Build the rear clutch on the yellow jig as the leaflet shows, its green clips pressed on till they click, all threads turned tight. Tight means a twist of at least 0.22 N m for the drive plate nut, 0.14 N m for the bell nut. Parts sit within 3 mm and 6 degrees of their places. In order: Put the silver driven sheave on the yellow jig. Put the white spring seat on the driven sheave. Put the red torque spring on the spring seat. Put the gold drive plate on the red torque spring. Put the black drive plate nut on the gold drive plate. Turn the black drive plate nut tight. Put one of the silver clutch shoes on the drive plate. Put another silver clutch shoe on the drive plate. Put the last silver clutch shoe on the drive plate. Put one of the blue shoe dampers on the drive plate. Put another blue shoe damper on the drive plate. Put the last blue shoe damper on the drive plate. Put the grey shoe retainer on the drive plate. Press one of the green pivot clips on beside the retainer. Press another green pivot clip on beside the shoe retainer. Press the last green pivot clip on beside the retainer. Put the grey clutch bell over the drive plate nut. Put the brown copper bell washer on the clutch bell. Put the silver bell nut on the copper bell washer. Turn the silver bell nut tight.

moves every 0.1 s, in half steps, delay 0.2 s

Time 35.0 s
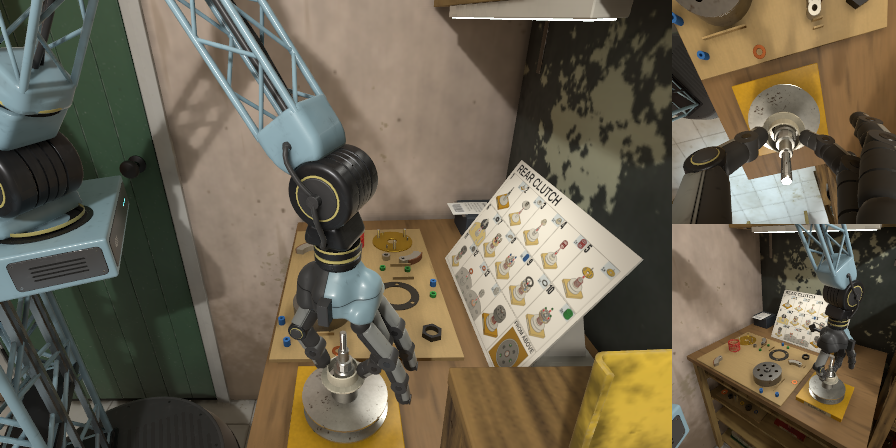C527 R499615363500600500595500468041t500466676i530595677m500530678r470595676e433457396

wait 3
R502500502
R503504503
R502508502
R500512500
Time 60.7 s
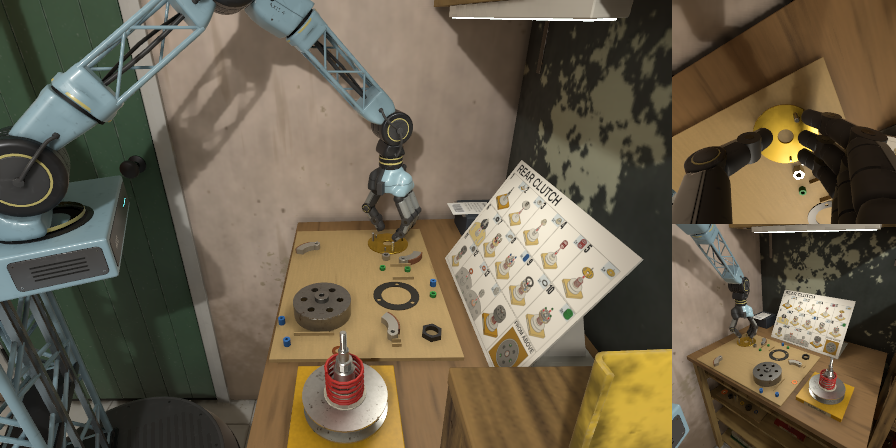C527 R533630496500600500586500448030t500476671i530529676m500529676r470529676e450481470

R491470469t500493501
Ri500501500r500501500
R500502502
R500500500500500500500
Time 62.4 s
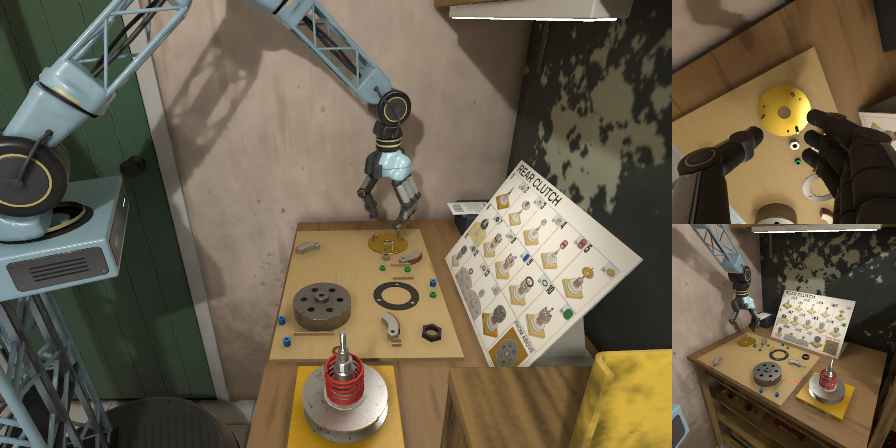C527 R531618492501600500587500451055t500460676i530538678m500538678r470538678e445474466

R495520507500484500500t500489500i500510500m500511500r500510500
R497520505500486500500t500488500i500511500m500511500r500511500
R500518500500488500500m500508500
R500516500500490500500
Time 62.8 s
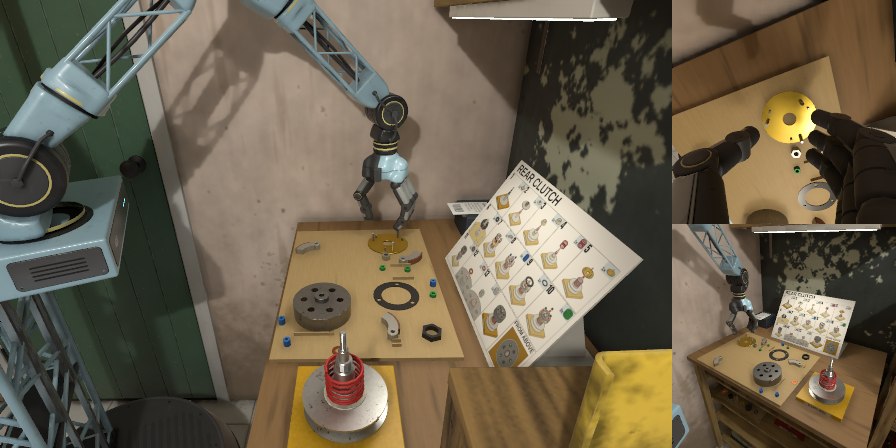C527 R530622494500600500592500462073t500451676i530547678m500547678r470547678e447476466

R500512500500494500500
R500510500500496500500
R500510500
R500508500500498500500
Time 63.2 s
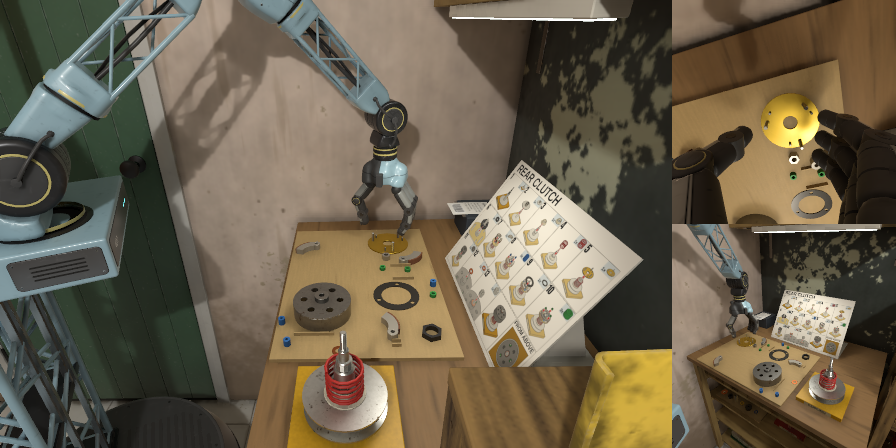C527 R530625494500600500594500467085t500445676i530553678m500553678r470553678e448477466

hold
R500500498
R500500498
hold
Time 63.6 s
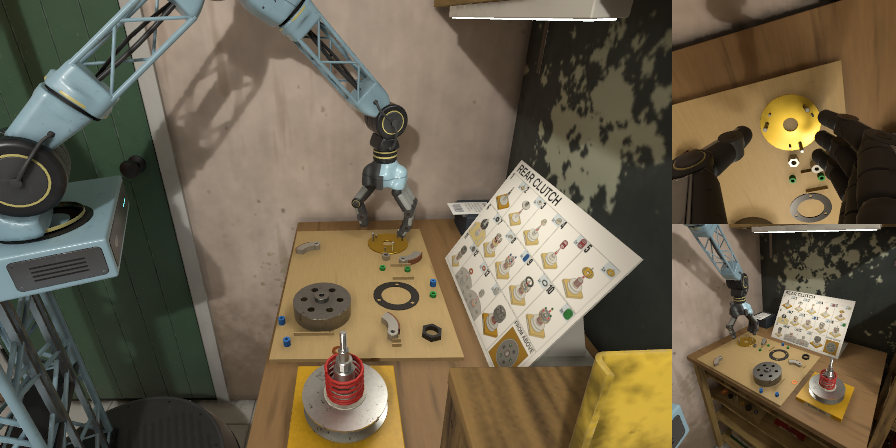C527 R530627494500600500595500468085t500445676i530553678m500553678r470553678e449478466

hold
R502514498500502500500
R502528498500504500500
R502534498
R500526500
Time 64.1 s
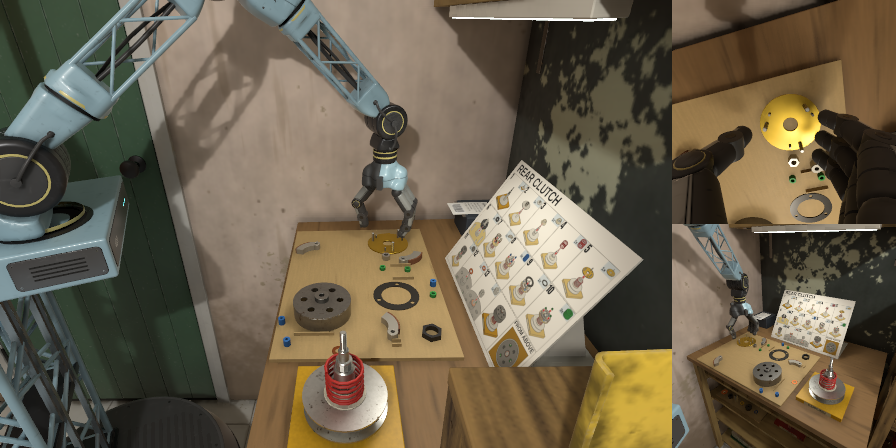C527 R530628494500600500595500468085t500445676i530553678m500553678r470553678e450480467

R500514498
R500506500
R500500500
Rt500502500i500498500m500498500r500498500
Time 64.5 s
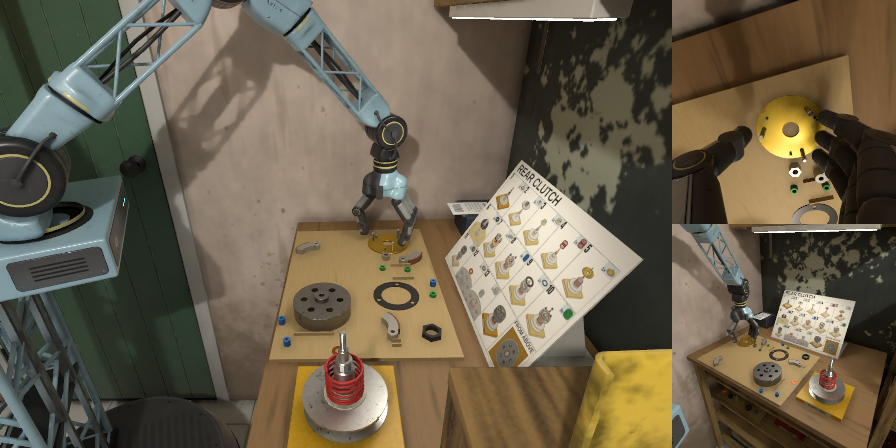C527 R530633494500600500594500467085t500445676i530553678m500553678r470553678e452482467

Rt500505500i500495500m500495500r500495500
Rt500509500i500492500m500492500r500491500
Rt500511500i500490500m500490500r500490500
Rt500507500i500495500m500495500r500495500
Rt500506500i500497500m500497500r500497500
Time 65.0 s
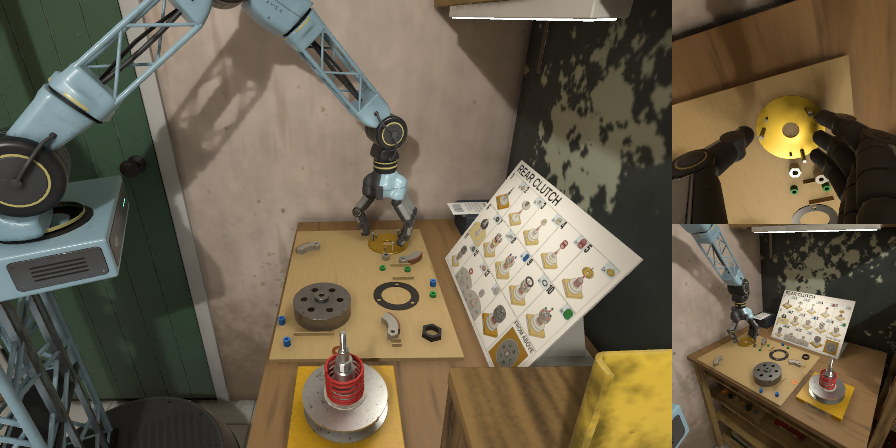C527 R530633494500600500594500467074t500450676i530547678m500547678r470547678e452481468

Rt500512498i500493499m500494499r500494499
Rt500520496i500489498m500490498r500490498
Rt500520495i500488498m500490498r500489498
Rt500521495i500484498m500491499r500486498
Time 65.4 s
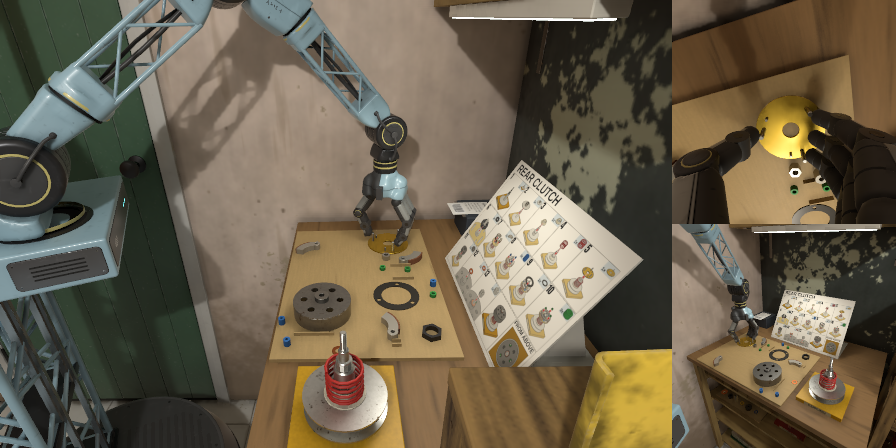C527 R530633494500600500594500467061t500456676i530544678m500540678r470543678e452481468

Rr500485498
Rt500521496i500483498m500496500
hold
Rt500516496m500497499
